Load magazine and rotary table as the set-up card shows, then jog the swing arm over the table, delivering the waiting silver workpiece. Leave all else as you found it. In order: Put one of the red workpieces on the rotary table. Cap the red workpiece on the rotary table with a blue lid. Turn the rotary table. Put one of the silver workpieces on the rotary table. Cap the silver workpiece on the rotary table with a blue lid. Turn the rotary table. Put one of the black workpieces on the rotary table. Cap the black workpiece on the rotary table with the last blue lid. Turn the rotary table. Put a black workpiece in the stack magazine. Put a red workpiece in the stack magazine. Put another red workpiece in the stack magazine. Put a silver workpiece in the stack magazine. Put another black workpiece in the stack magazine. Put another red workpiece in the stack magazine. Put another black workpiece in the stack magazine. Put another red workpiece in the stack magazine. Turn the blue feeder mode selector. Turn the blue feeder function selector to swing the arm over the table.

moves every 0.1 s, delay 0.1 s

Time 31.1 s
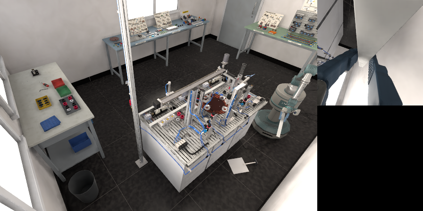C543 R861880588454560435582501443030e909751657

R514536508501498499500
R513530508501498499500
R511525507
R509519506500499500500
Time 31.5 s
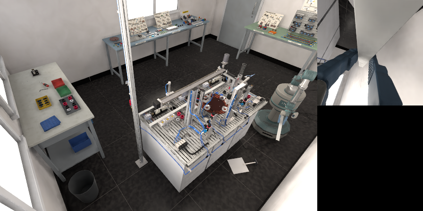C543 R867894591456561434583500445030e905761649

R507514505500499500500
R505508504
R503503502
hold
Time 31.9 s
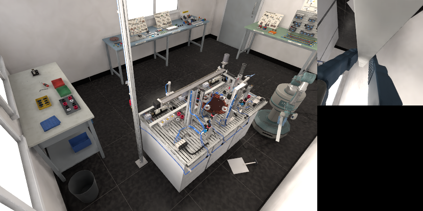C543 R869899593457562434584500445030e904764646

hold
R497511501501500499500
R493526501501501499500
R489541501502501499500
R488550502503502498500
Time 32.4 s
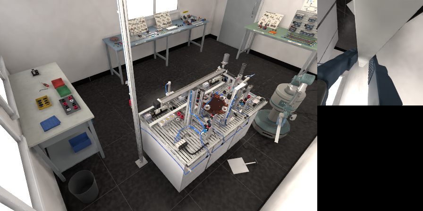C543 R867907593457563435583500445030e899774643

R489557504503502498500
R490560506503502498500
R492561509503503498500
R494561511503503498500
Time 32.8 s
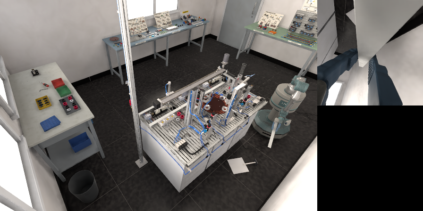C543 R862933594458568440582500442030e891797637

R498561514503502498500
R500560517503502498500
R502559520503502498500
R504559522503502498500
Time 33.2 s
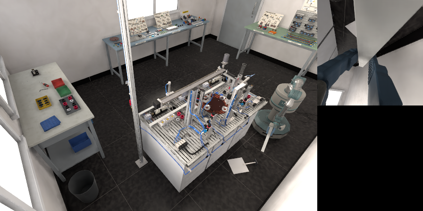C543 R861960601458572444580500439030e886821636

R506558524503502498500
R508556526503502498500
R508554530503501498500
R506552534503499498500
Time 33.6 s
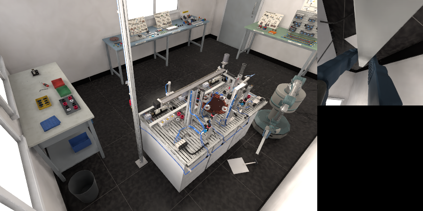C543 R863986611459575449578500437030e884845640

R503546541504496498500
R502541547504493498500
R505538550503492498500
R509536549502491499500
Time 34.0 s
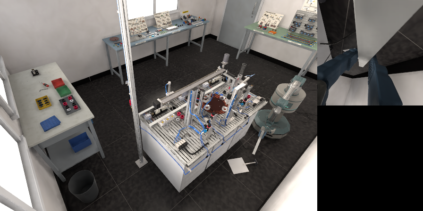C543 R865999630465579450583501444030e876863657

R512532544501492499500
R515527538501493499500
R513519528501495499500
R509512518501497500500
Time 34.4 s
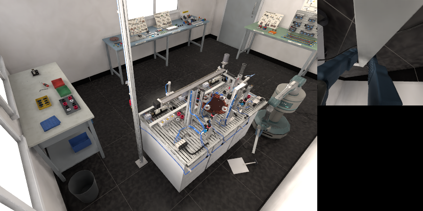C543 R870999648473580447589500454030e872876675

R505505509
hold
hold
hold
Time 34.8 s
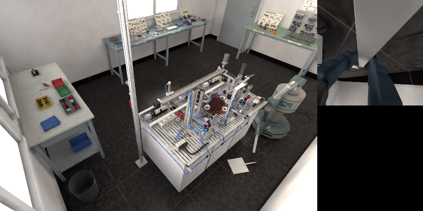C543 R872999651473581447590500455030e872877677

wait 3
R500498500
hold
hold
R500499500
R499500498
R496503489502500499500
R493506480504500498500
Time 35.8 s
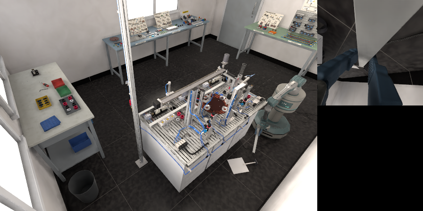C543 R872999650474581448590500455030e873877675

R490507475504500498500
R490508474504500498500
R490507474505500498500
R491505476504500498500
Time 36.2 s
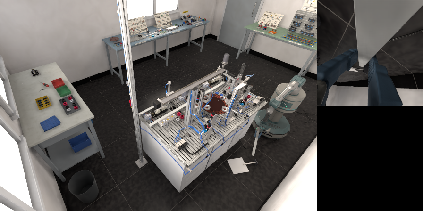C543 R867999639477585453590500455030e878877666

R491503479503500498500
R492501482502500499500
R492499483502500500500
R492499484
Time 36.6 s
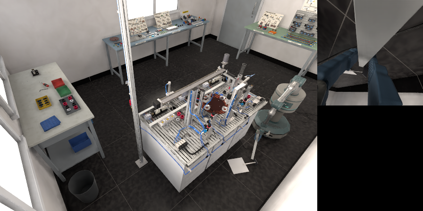C543 R864999630479588457589500455030e882877661

R492498484501500499500
R492498485501500499500
R492496484501500500500
R493496485501500500500
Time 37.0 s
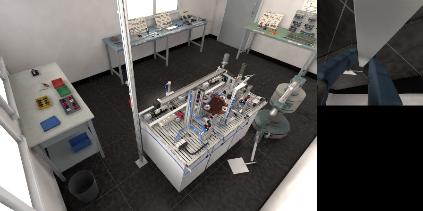C543 R860999623480589459589500455030e884877659

R492495485501500500500
R492495485501500500500
R492494484501500499500
R492494484502500499500
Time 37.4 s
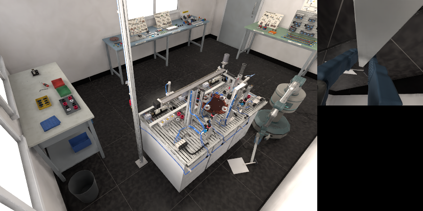C543 R857999617480590461589500455030e885876657

R492495484
R493495485501500500500
R498496486
R503496486500499500500
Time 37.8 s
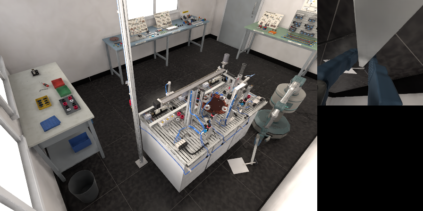C543 R854999610482591463589500455030e887877655

R511498488
R517499492498498501500
R521501494
R521500495498498500500
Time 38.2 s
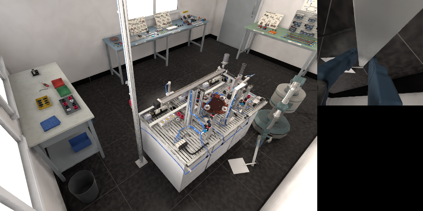C543 R859999605481591462590500456030e891877651

R521500495
R521500495499498500500
R522500493499498500500
R523500493499497499500
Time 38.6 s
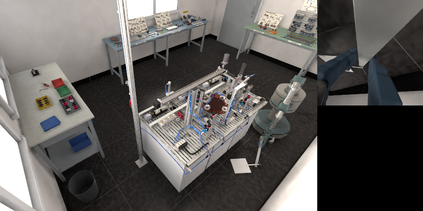C543 R867999603481590461591500458030e895877647

R525500493499497499500
R525500492499498500500
R526500491499498500500
R527500490499497499500
